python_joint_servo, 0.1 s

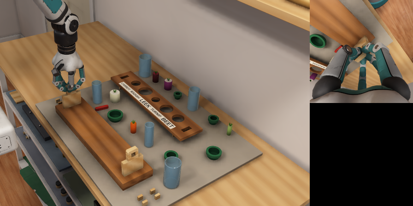R joints -26 21 124 4 36 -57, 438 192 974, -4 3 -100, 19 98 2, 12, tips 0 -10 145, 14 -4 143, 7 13 143, -5 16 144, -12 -8 141. Torso joints 754. Base. Camera 3 -905 1729, 49 65 -58, 82 -58 4
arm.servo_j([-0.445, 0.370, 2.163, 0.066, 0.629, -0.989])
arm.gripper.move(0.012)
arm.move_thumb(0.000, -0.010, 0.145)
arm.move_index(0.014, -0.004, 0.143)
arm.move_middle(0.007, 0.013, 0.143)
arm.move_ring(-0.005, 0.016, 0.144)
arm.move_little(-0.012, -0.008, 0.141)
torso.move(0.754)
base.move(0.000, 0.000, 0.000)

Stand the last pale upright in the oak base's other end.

arm.servo_j([-0.449, 0.376, 2.174, 0.061, 0.602, -0.982])
arm.gripper.move(0.000)
arm.move_thumb(0.000, 0.003, 0.137)
arm.move_index(0.002, -0.001, 0.135)
arm.move_middle(0.000, 0.000, 0.135)
arm.move_ring(0.000, 0.000, 0.135)
arm.move_little(-0.005, -0.001, 0.136)
